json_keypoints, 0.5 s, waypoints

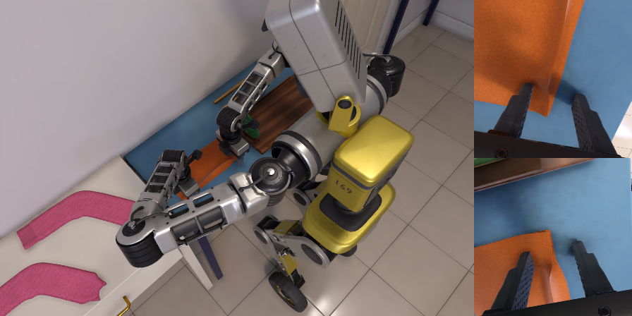R 317 108 795, 0 0 -100, -100 2 0, 44. L 322 313 796, 0 1 -100, -100 2 0, 44. Base. Camera -206 489 1796, 43 -32 -84, -69 -72 -8
{"right": {"points": [317.2, 108.3, 914.6, 349.1, 107.6, 794.7, 285.5, 109.1, 794.6]}, "left": {"points": [322.3, 312.4, 915.7, 290.1, 313.7, 795.8, 354.1, 312.3, 795.7]}, "base": [0.0, 0.0, 0.000]}

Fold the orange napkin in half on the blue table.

{"right": {"points": [331.8, 107.5, 911.5, 360.1, 106.9, 791.6, 303.9, 108.3, 791.5]}, "left": {"points": [336.7, 312.4, 912.7, 308.5, 313.7, 792.6, 365.1, 312.3, 792.7]}}
